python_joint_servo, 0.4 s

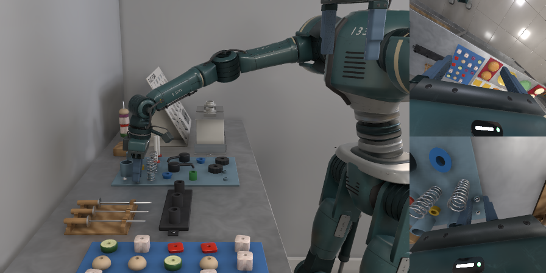R joints 79 13 -107 33 -85 66 -142, 646 -207 901, 11 -5 -99, 28 96 -1, 26. L joints 149 67 -116 106 119 -112 39, 351 348 1294, 0 0 -100, 0 100 0, 110. Torso joints 492. Base. Camera 763 942 1341, -26 -93 -27, -96 27 0
right.servo_j([1.383, 0.220, -1.867, 0.580, -1.476, 1.147, -2.473])
right.gripper.move(0.026)
left.servo_j([2.604, 1.172, -2.026, 1.844, 2.083, -1.957, 0.687])
left.gripper.move(0.110)
torso.move(0.492)
base.move(0.000, 0.000, 0.000)

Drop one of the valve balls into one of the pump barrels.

right.servo_j([1.363, 0.205, -1.865, 0.547, -1.476, 1.134, -2.487])
